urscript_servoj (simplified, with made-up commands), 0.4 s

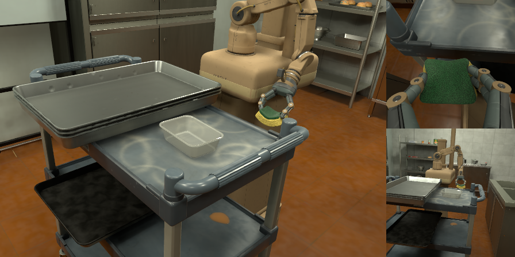R joints -93 58 116 106 -58 97, 218 287 903, 76 10 -65, 13 -99 0, 61, tips 0 -41 122, 10 32 123, -10 36 123. Torso joints 521. Camera 1107 862 1343, -61 -65 -45, -74 67 5
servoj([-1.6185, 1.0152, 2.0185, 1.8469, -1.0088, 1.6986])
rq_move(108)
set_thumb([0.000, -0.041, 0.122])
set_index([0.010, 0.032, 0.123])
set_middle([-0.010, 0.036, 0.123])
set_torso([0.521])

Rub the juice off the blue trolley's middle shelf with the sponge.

servoj([-1.6214, 1.1249, 1.9562, 1.8054, -1.0011, 1.7609])
rq_move(140)
set_thumb([0.000, -0.039, 0.122])
set_index([0.010, 0.031, 0.123])
set_middle([-0.010, 0.032, 0.123])
